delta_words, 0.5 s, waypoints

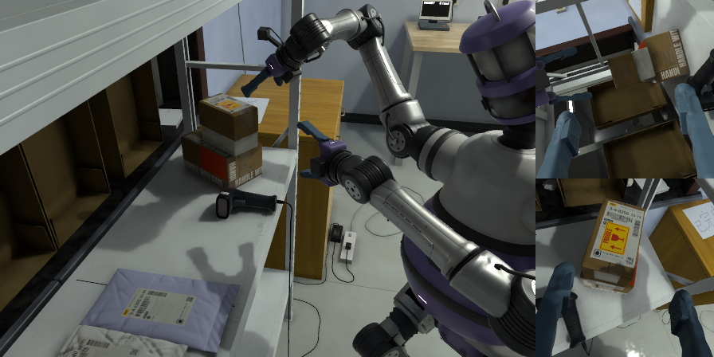R -14 361 1026, -50 71 50, 71 0 71, 100. L 84 441 824, -46 17 87, 8 99 -15, 100. Camera 676, 0 53 85, 100 1 0

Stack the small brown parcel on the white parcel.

done
